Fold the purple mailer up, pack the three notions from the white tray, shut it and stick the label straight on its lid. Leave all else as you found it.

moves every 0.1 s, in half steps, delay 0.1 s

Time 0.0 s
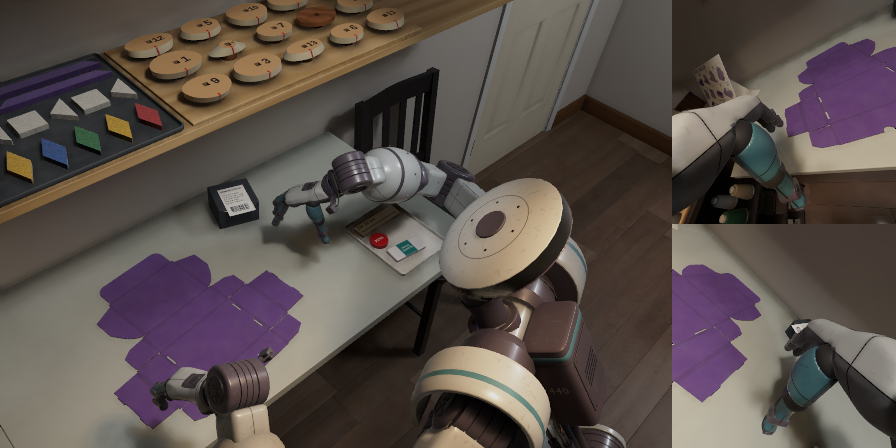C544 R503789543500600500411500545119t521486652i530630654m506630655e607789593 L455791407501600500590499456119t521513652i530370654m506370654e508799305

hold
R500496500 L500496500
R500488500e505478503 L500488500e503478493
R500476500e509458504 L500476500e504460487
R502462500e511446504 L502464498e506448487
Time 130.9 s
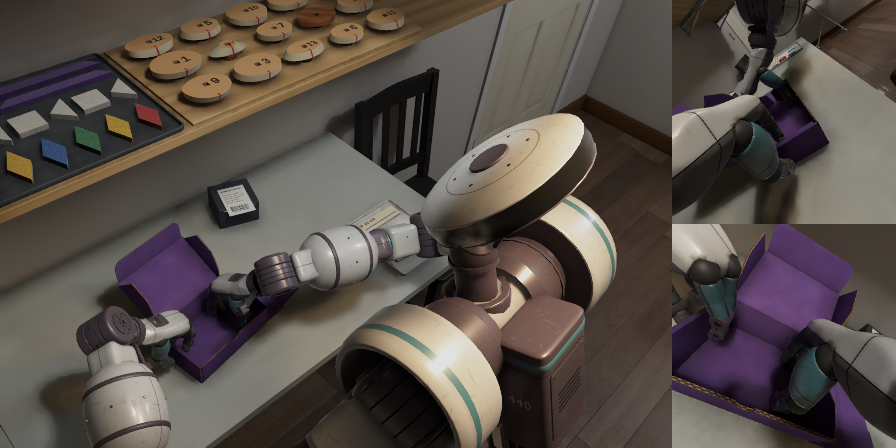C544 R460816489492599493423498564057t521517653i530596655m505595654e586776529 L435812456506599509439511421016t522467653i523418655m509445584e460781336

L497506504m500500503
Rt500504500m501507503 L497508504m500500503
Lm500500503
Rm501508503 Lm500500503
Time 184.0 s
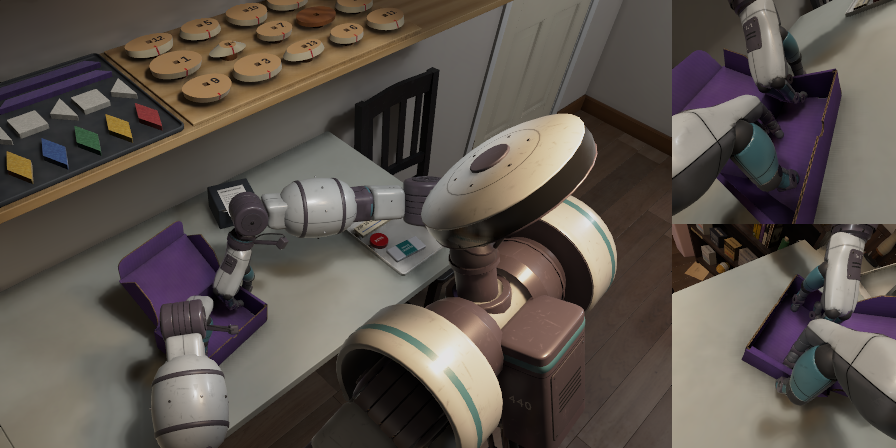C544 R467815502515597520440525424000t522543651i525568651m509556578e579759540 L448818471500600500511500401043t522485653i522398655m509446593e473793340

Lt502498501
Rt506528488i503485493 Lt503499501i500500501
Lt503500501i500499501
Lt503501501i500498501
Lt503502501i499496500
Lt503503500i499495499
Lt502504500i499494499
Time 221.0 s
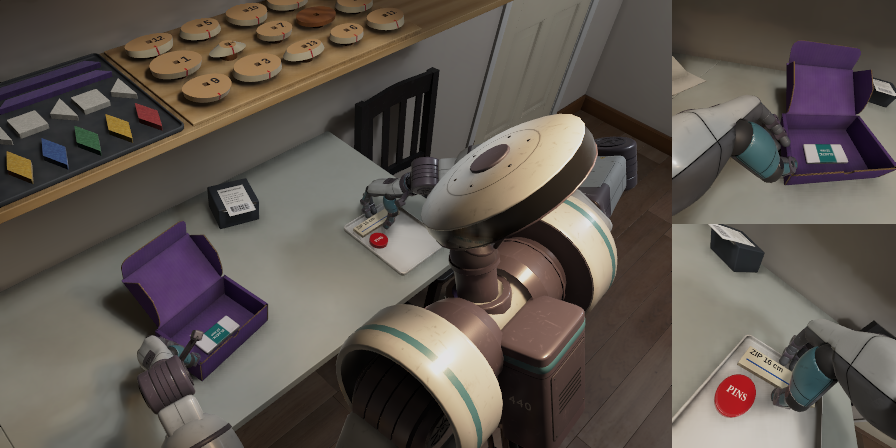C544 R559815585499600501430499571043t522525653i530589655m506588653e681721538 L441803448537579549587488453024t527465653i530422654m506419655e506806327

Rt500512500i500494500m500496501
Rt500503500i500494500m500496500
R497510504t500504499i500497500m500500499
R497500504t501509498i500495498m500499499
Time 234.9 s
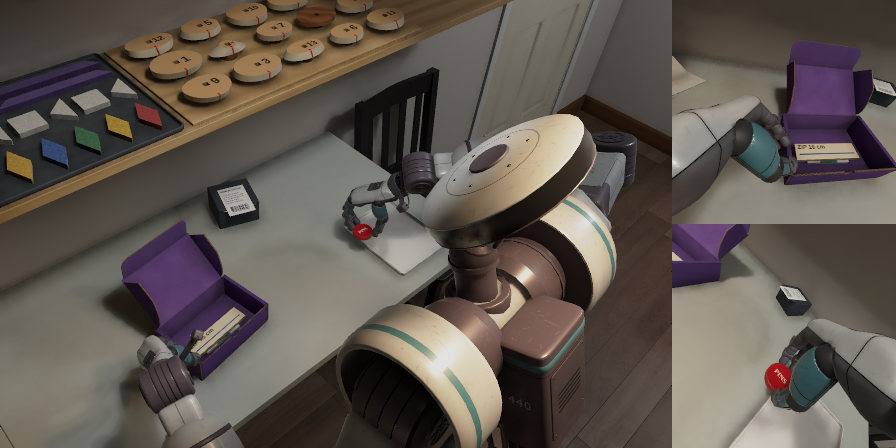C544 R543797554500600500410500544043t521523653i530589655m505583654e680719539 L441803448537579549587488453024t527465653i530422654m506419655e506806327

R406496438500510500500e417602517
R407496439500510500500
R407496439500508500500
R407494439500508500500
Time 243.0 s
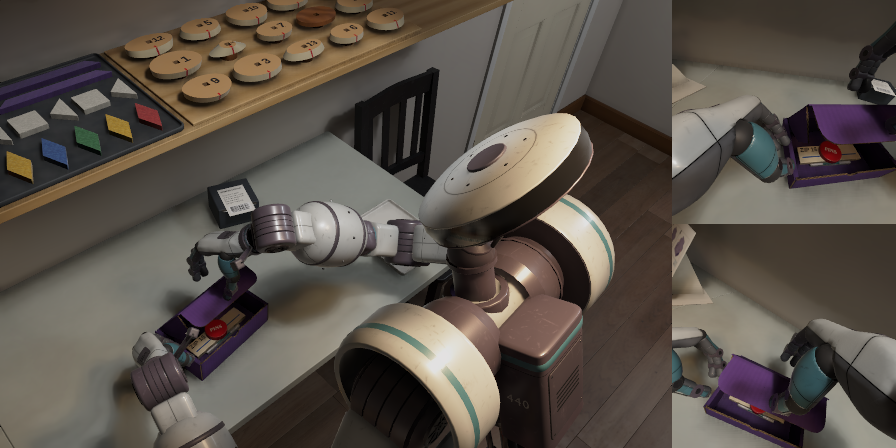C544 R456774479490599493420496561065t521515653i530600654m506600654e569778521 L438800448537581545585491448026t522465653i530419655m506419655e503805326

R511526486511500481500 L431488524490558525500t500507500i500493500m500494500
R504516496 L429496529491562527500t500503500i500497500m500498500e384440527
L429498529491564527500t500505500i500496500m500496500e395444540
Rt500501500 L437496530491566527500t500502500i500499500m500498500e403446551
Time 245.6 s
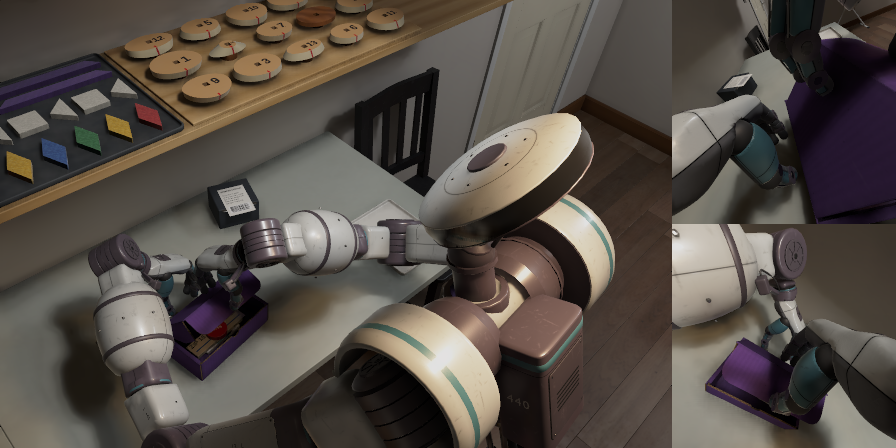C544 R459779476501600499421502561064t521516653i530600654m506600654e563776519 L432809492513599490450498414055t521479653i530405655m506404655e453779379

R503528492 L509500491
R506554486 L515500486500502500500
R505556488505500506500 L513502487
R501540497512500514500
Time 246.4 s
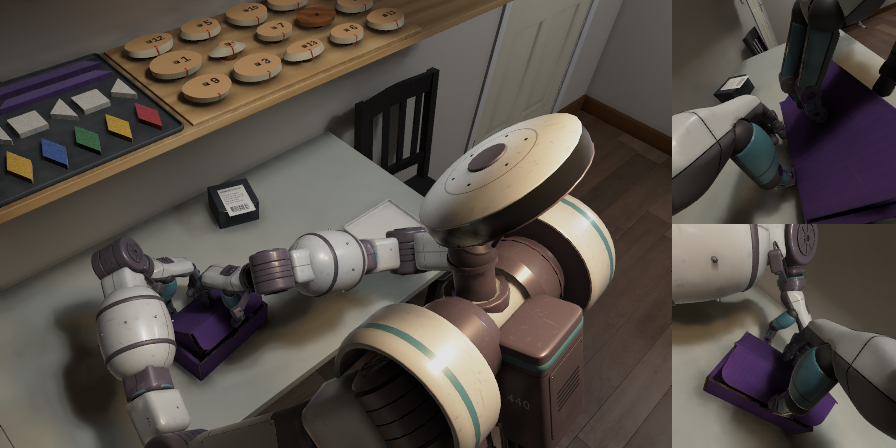C544 R459791475493600506421490561067t521513653i530600654m506601654e571781518 L434809490513599490449498414055t520480653i530405655m506404655e454780377

R488520508501500502500t501505500e507504501
R497522504505500509500t501504500i500499500 Lt502500501
R505524497508500512500t501506500i500497500m500499500
R511522495507500510500t501508500i500496500m500498500 Lt503500501
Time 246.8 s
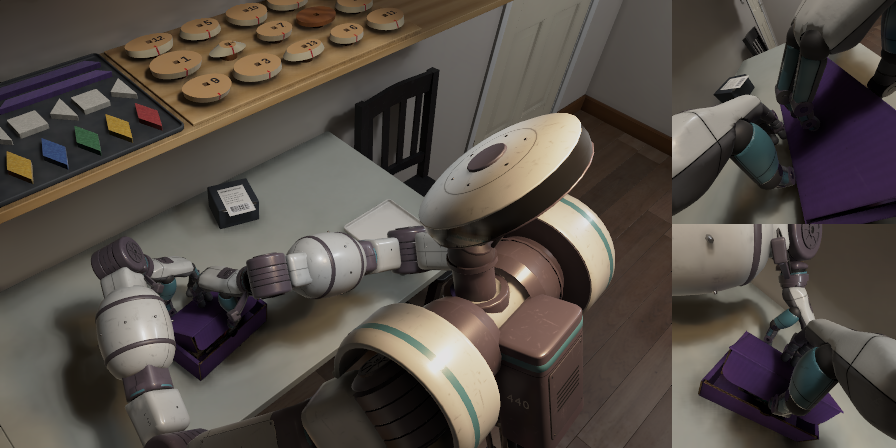C544 R457795477490599508421487561067t521513653i530600654m506601654e573781519 L434809490513599490449498414055t520479653i530405655m506404655e454780377

R512520492 Lt503500500
R512518489496500496500m500497500
R512514489488500486500t500506500 L497500504
R512514492482500478500 L494500505
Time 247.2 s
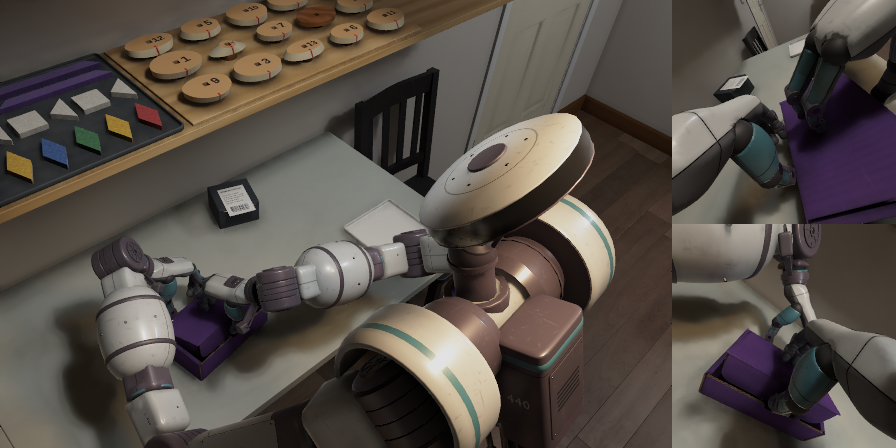C544 R459798475486598511422482560067t521514653i530600654m506603654e576784518 L434809490513599490449498414055t522480654i530405655m506404655e454780377

R506516495480500474500t500507500 L490500507
R504516496483500475500t500507499i499495500m500495500e479496493 L488500508t499500500
R502514499487500484500t500505499i500497500m500497500e485496496 L490500507
R501510502493500490500t500495500i500504500m500501500e493498499
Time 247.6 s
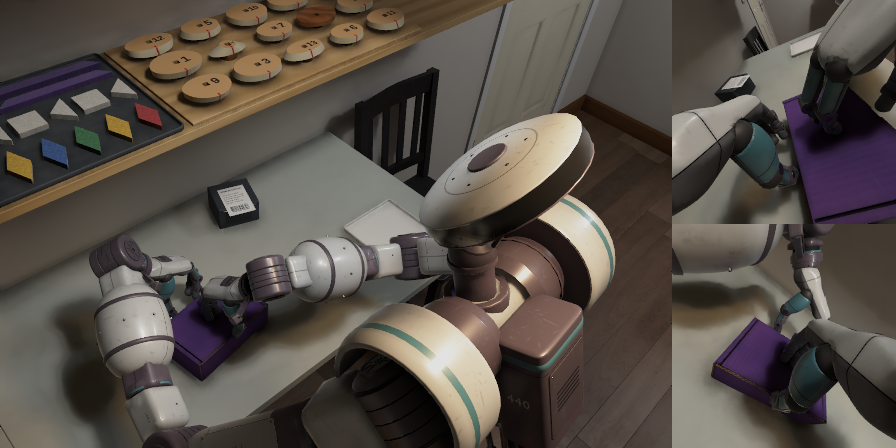C544 R461801473502600499421502561057t522521653i530597654m506599654e573784516 L432809491513599490449498414055t523480653i530405655m506404655e453779378

R502512499 Lt499500500
R502512499i500506500
Ri500505501m500502501
Ri500505501
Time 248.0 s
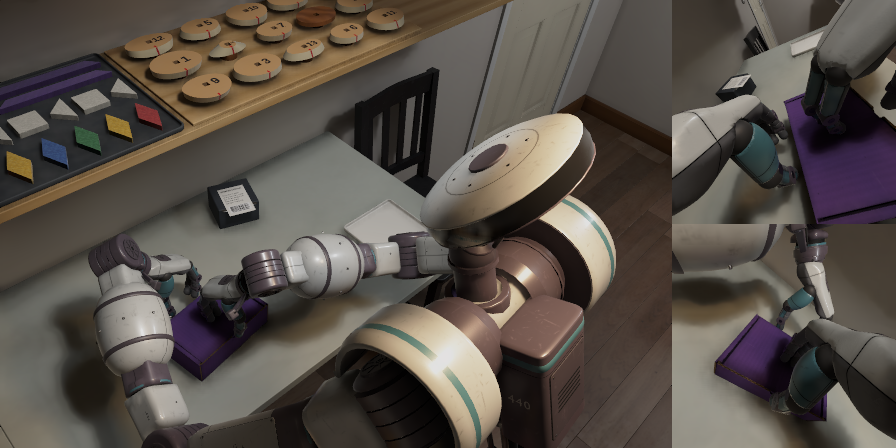C544 R461801473504600496421506561062t521517653i530598654m506600654e572783516 L432809491513599490449498414055t522480653i530405655m506404655e453779379

hold
Ri500506501
hold
Ri500506501 L497502504
Ri500506500
Ri500507500m500501500
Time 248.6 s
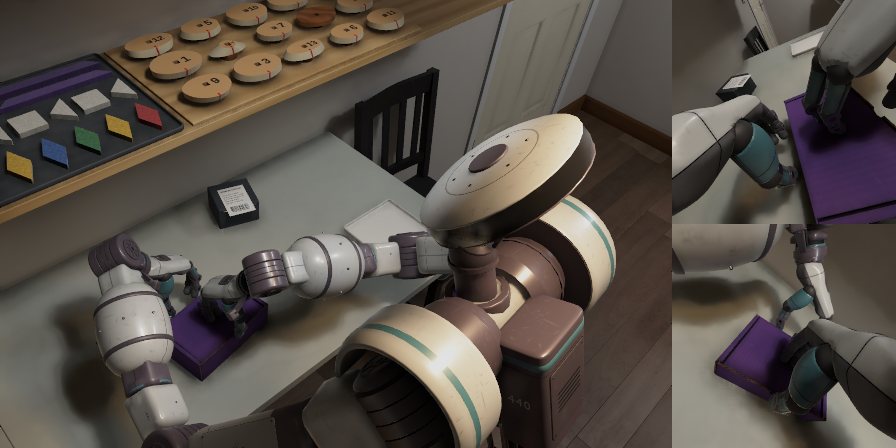C544 R461800473504600496421505561063t521516653i530599655m506600655e572783516 L432809492513599490449498414055t522480653i530405655m506404655e453779379

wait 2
Rt500499500i500503500m500499500
Rt500493501i498510502m500491497
Rt500483501i497518502m501468477
Rt500476499i494528499m502459455
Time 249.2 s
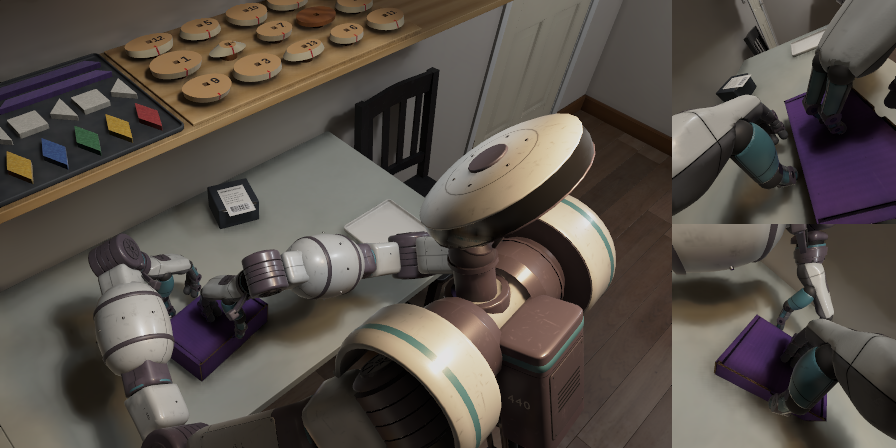C544 R461800473504600496421505561064t521512654i529599655m506594652e572783516 L432809492513599490449498414055t522480653i530405655m506404655e453779379

Rt500479498i494526497m502467451
Rt500486497i497518496m502485467
Rt500494499i496511497
Ri497508497m500499493
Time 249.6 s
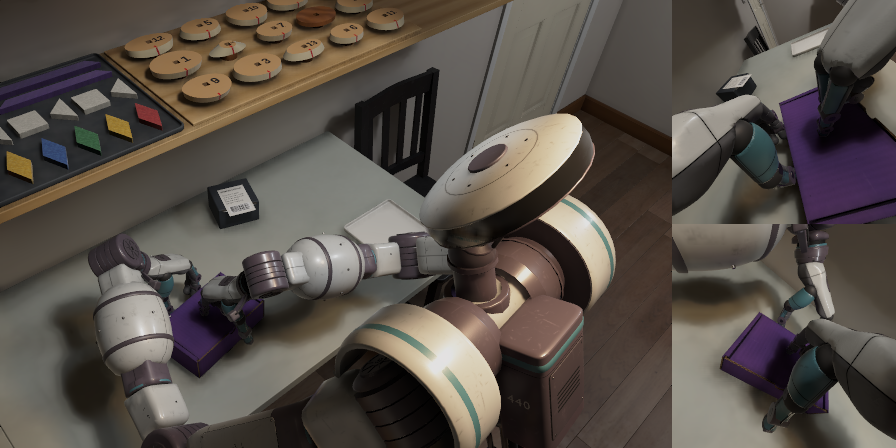C544 R461801473504600497420505560082t521487652i523625654m508554599e572784516 L432809492513599490449498414055t521479653i530405655m506404655e453779379

Rm500500495
Ri498504498
R500494504498502496500t500503501i500498501 L498494501t500497500i500503500m500503500
R500474504i500497501 L498482501t501490498i500506499m500504499
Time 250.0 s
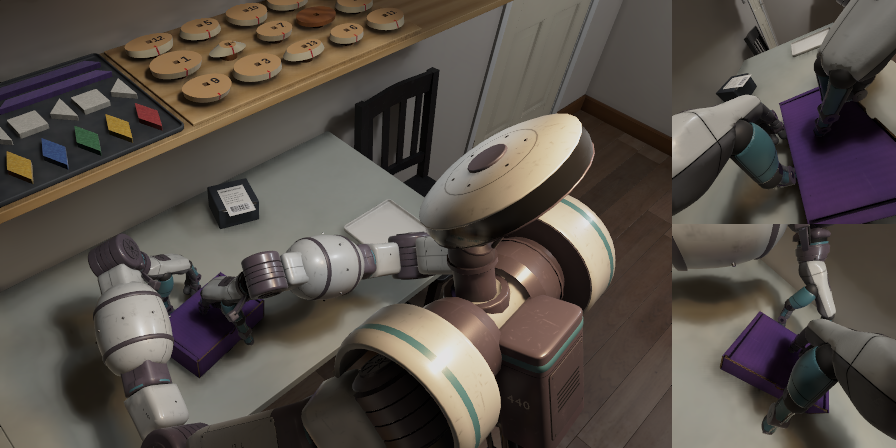C544 R461801473505600496421506560085t521487652i521630653m508554594e572784516 L432809492513599490449498414055t521479653i530405655m506404655e453779379

R509456518t500505501i500496501 L500466500t502478496i500514498m500507498
R529446539i500497501 L501450497t503467491i500521495m500511497
R545450562t500505500i500496501e541474546 L495442491t502478495i500515497m500509498
R550458573499498498500t500502501i500494502m500500499 L486440480t499513504i500494503m500498502
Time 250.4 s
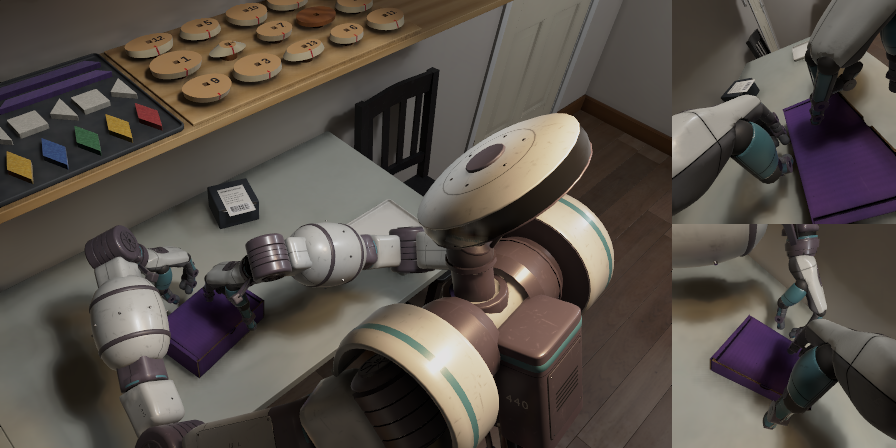C544 R465792479506600496421507561077t521492653i521626654m509554594e572781519 L431801491513599490449498414014t523453648i530423651m506414652e451777379

R540472567500482496500t500511502i501486502m500500497 L473452464t498519507i500491504m500498503
R523486545503458492500t500503500i500497500m500500499 L464466451t498515505i500494503m500501502
R509492527504442491500t500504499i500500499 L465472444501498502500t499500501i500504500
R506494521504436489500t500503498i500501499m500500501 L474476439506496508500i500504500m500505500
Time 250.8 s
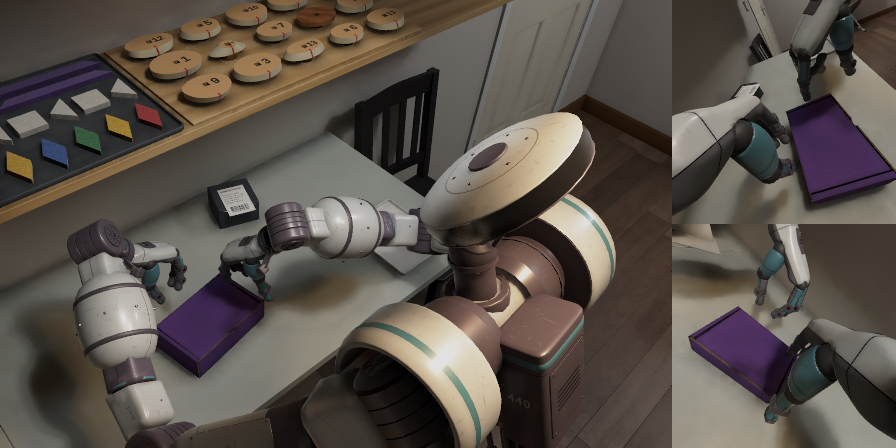C544 R473787491510600499411509544065t521499655i522616656m509554592e583775530 L426791484513599490449498414031t522467653i530417655m506415655e448773375

R507494523504436489500t500505498 L490482440513492516500t500495500i500505500m500505500
R507494523502436490500t500502500i500497500 L510490444520488526500m500505500e527528402
R506494526502436490500t500503500i500497500 L522494451522488529500t500495499i500503499m500502499e535534400
R505496524502436490500t500505500i500497500 L522498460520490526500t501488497i500508498m500504499
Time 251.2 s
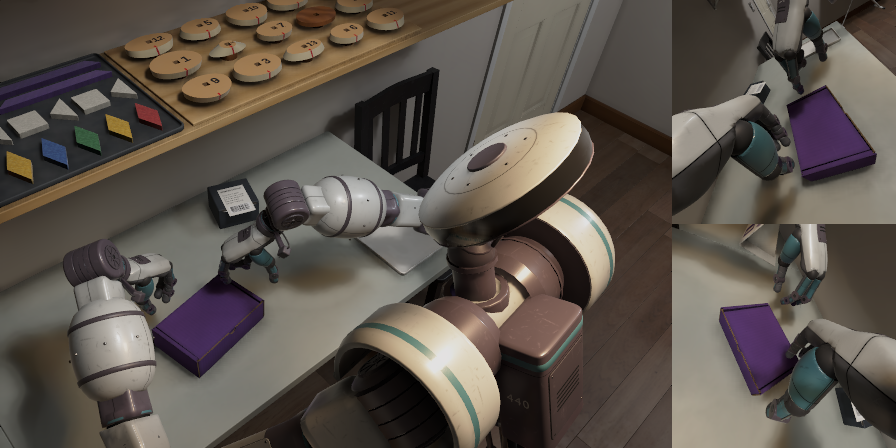C544 R474785496516598508401516499061t521503653i522615655m509554592e588766538 L424787472498600502455501410020t522462653i530422655m506421655e449775359

R504498525502436490500t500504500i500494500 L514500475513492518500t500499500i500501500m500501500
R502496526502436490500t500504500i500492500 L506500490506496508500t500496499i500503500m500502500
R503498528504436489500t500504500i500490500 Lt499506501i500496501m500500501
R504498525504436489500i500497500 L498502501
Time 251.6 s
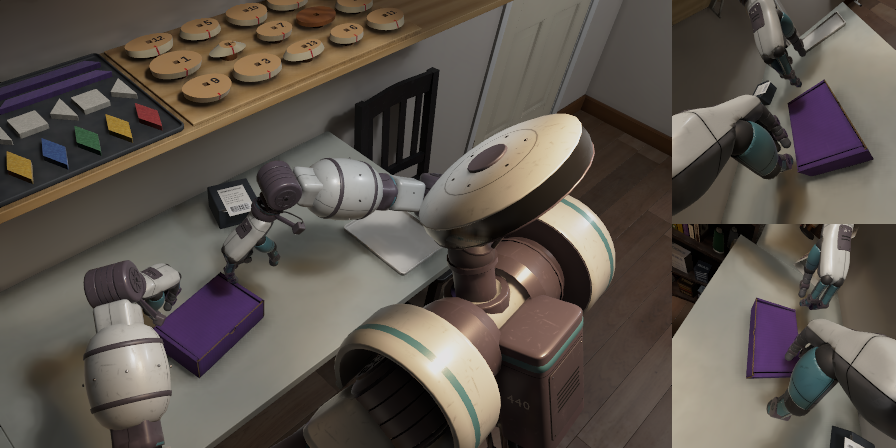C544 R475784501516597518414523455052t522508653i522607655m509554592e588758543 L426787468487599510459503409012t522456652i530426654m506423654e454779346

R503498523504436489500t500506500i500497500
R502498521504436489500t500504500i500497500 Lt500502501
R501500524504436489500t500506500
R498502523504436489500i500496500
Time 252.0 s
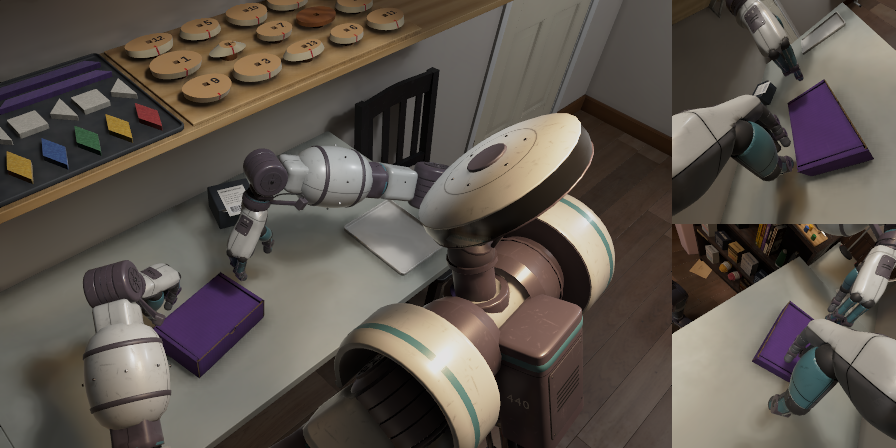C544 R476783507512595528445530422044t522513653i522602655m509554592e583752545 L426787468487599509459503409018t521461653i530423655m506423655e454779346

R496500527506438490500t500506500i500496500
R491502531513442494500t500504500i500496500
R481508543527454500500t500506500i500495500e471464505 L500500500
R465516556545468509500t500503500i500495500
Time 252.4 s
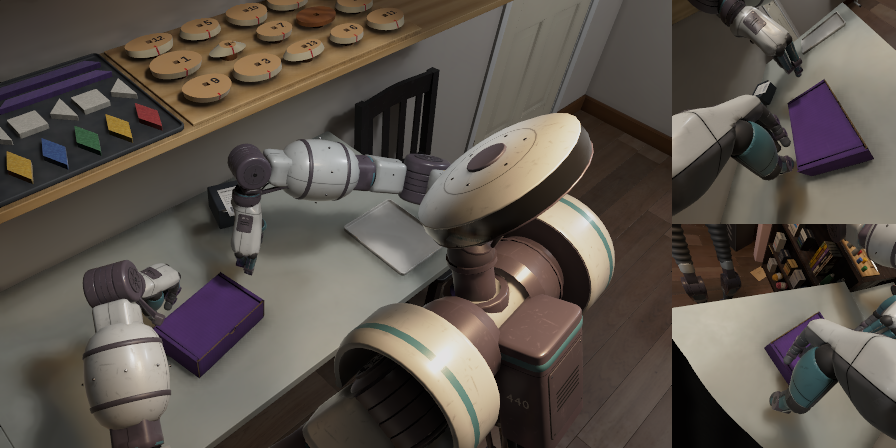C544 R474784514502593538485538409036t522519653i522597655m509554592e577747546 L426787468487599509459503409019t521461653i530423655m506423655e454779346

R451522563553476516500t500506500i500494500
R442530563555478519500t500503500i501493500
R437532566555478519500t500506500i501493500
R434534565556480521500t500508500i501493500
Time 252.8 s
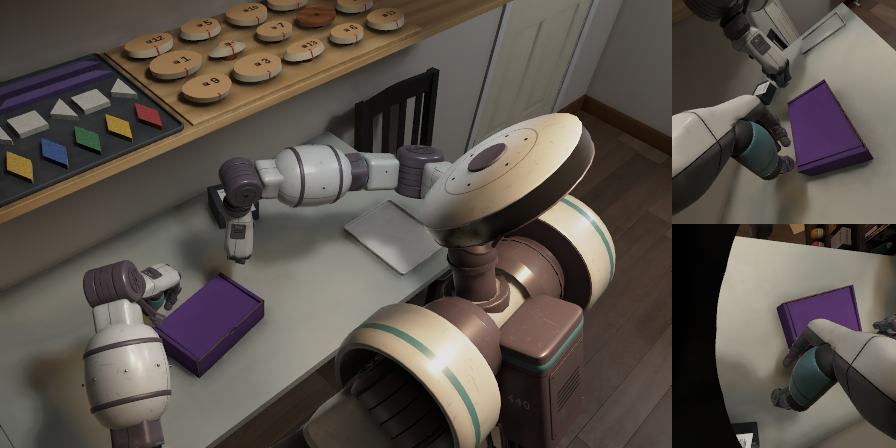C544 R463788528484572568495568427027t521524653i522590655m509554592e572741547 L426787468487599509459503409019t521461653i530423655m506423655e454779346

R437536566556480521500t500510500i500493500
R443536565557478520500t500503499i500495499
R470536565549480518500t501511497i502485496m500500498
R510536564534486514500t499500500i500498500m500500501
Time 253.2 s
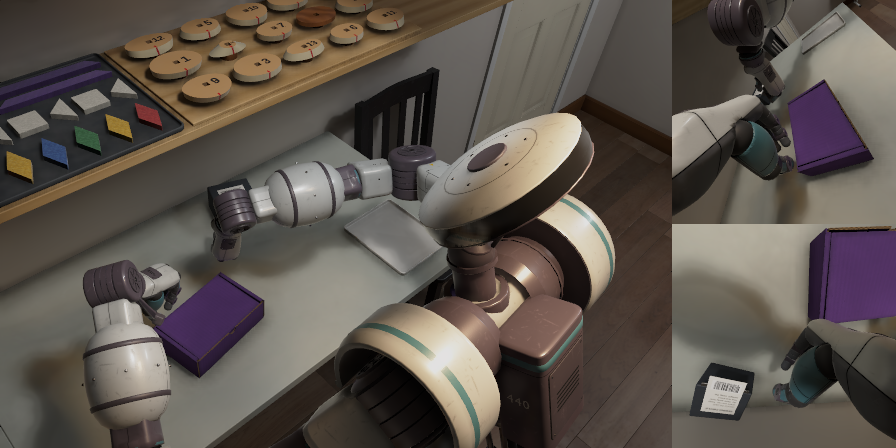C544 R450794544466538586493590458015t522532653i523582655m509554592e568741545 L426787468487599509459503409019t521461653i530423655m506423655e454778346

R550532560518492509500t500501501e572504527
R575528552t500501500i500500501m500500501e584498529
R576522540t501514497i502486496m500500497
R559516528t500500501i500502500m500501500
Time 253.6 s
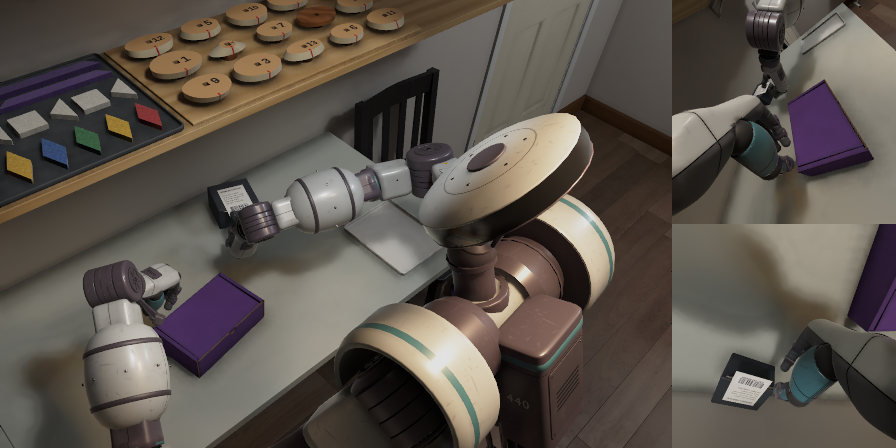C544 R460800556460526588490594468009t522536653i524577654m509554593e581742549 L426787468487599509459504409019t521461653i530423655m506423655e454779346

R535512516t499496501
R514506506m500500502
R503502501
R501500502500500500500
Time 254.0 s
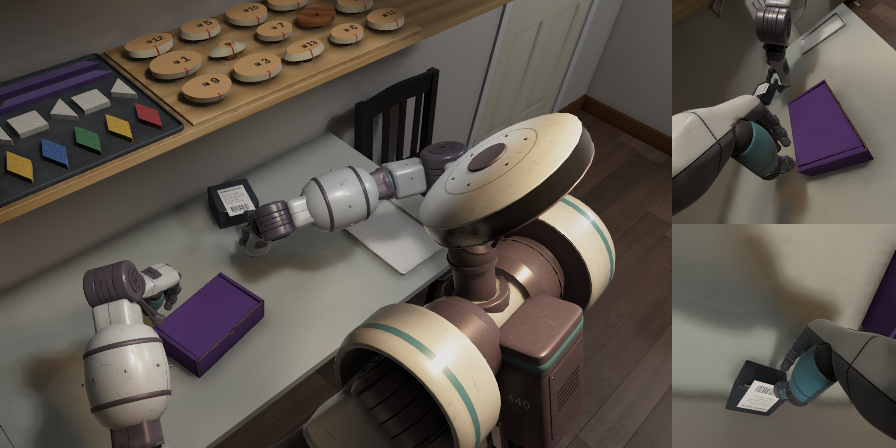C544 R467802558460526588490594468011t521536653i523580655m509554593e590742552 L426787468487599509459503409019t521461653i530423655m506423655e454779346

R501500502
hold
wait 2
L502500499
hold
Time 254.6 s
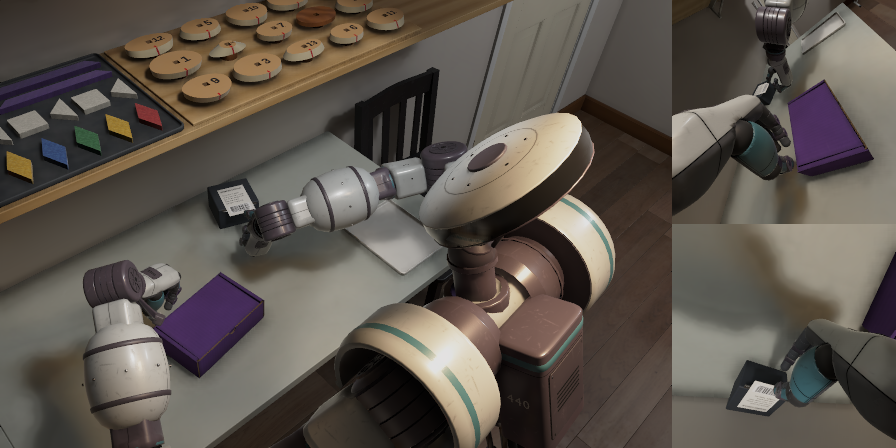C544 R467802559459526588490594468012t521535653i523581655m509554593e590742552 L426787468487599509459503409019t521461653i530423655m506423655e454779346

hold
hold
R492504515
R483508529t501502500i500499500
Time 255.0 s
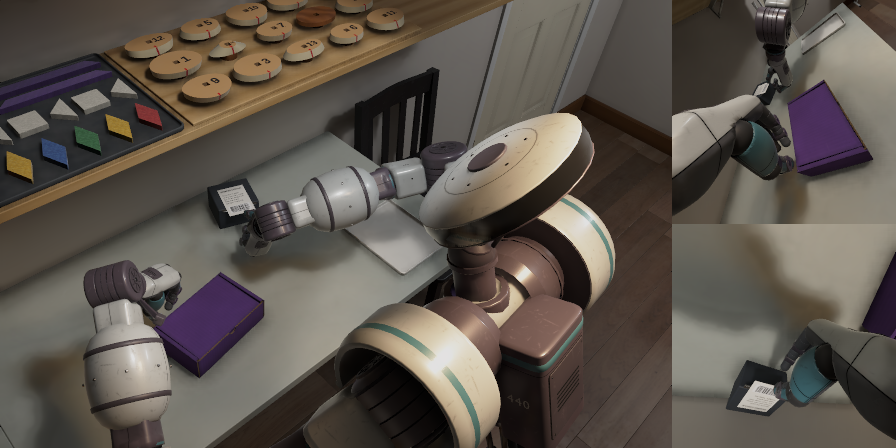C544 R467802559459526588490594468012t521535653i523581655m509554593e590742552 L426787468487599509459503409019t521461653i530423655m506423655e454779346

R482508536
R483506533t500505499i500496499m500500498
R484502530t500501500i500498500m500500499
R487498527t500501500
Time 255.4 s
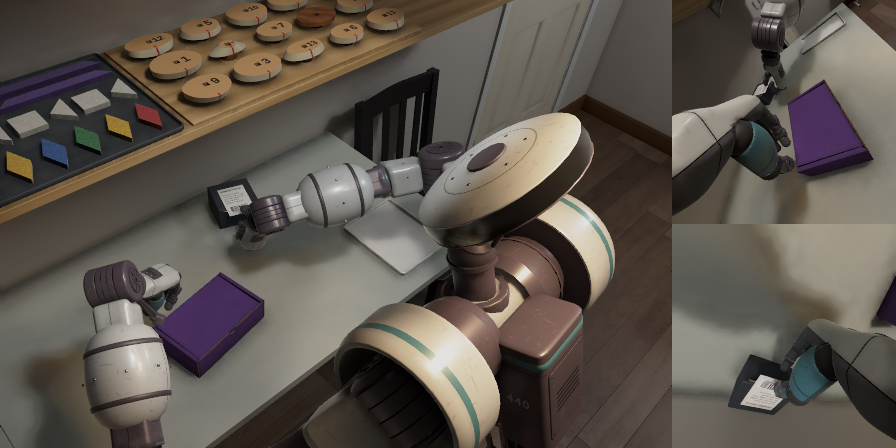C544 R463804566460526588490594468007t521538653i523578654m509554592e588742551 L426787468487599509459503409019t521461653i530423655m506423655e454779346

R493498517t500504499i500496499m500500498
Rt500499500i500501500m500500501
Rt500502500i500498500m500500501
Rt500498501i500502501
Rt500502501i500498501
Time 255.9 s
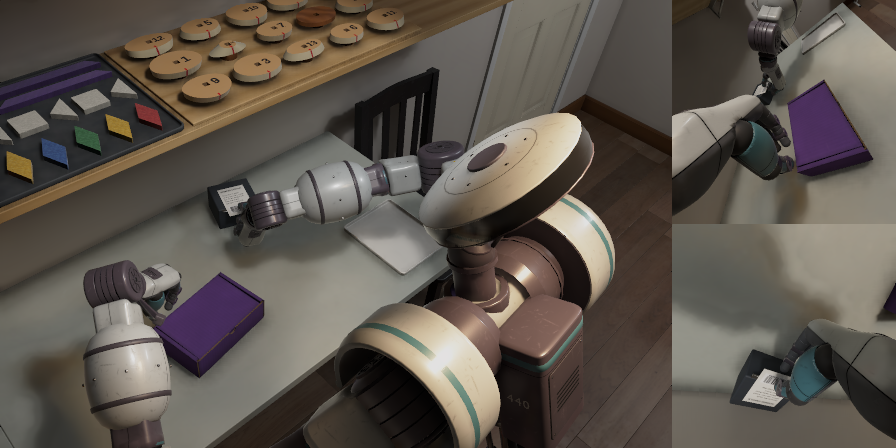C544 R462803569460526588490594468006t521539653i524577654m509554592e588741551 L426787468487599509459503409019t521461653i530423655m506423655e454779346

Rt500503501i500496501
Rt500504500i500495500
Rt500505500i501493500
Rt500505500i501493500
